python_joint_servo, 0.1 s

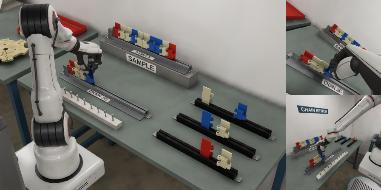R joints -44 10 120 -69 37 81, 526 334 104, 7 1 -100, 100 2 7, 0, tips 21 56 176, 33 77 178, 10 76 178, -14 61 79, -31 59 72. Torso joints 516. Base. Camera -471 -874 1097, 60 53 -60, 65 -76 -2
arm.servo_j([-0.775, 0.173, 2.093, -1.196, 0.639, 1.415])
arm.gripper.move(0.000)
arm.move_thumb(0.021, 0.056, 0.176)
arm.move_index(0.033, 0.077, 0.178)
arm.move_middle(0.010, 0.076, 0.178)
arm.move_ring(-0.014, 0.061, 0.079)
arm.move_little(-0.031, 0.059, 0.072)
torso.move(0.516)
base.move(0.000, 0.000, 0.000)

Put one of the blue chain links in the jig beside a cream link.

arm.servo_j([-0.781, 0.178, 2.087, -1.196, 0.641, 1.418])
arm.move_thumb(0.022, 0.068, 0.172)
arm.move_index(0.032, 0.073, 0.176)
arm.move_middle(0.009, 0.069, 0.175)
arm.move_ring(-0.014, 0.060, 0.079)
arm.move_little(-0.030, 0.059, 0.072)
